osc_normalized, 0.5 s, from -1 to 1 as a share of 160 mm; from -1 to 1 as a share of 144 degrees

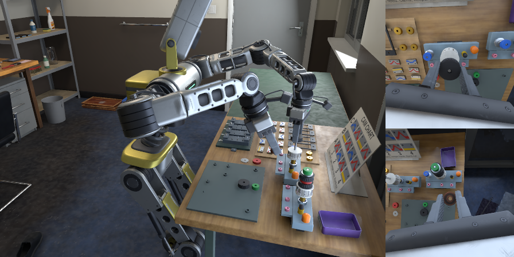R 446 -251 280, 45 12 -88, 26 -96 0, 25. L 509 41 183, 0 1 -100, -23 -97 -1, 41. Base. Camera 471 -1045 703, -29 86 -43, 95 32 -2

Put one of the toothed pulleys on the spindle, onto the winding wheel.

[0.000, 0.000, 0.000, 0.000, 0.000, 0.000, 0.76, 0.014, 0.061, -0.014, 0.000, 0.000, 0.000, 0.41, 0.000, -0.001, 0.000]
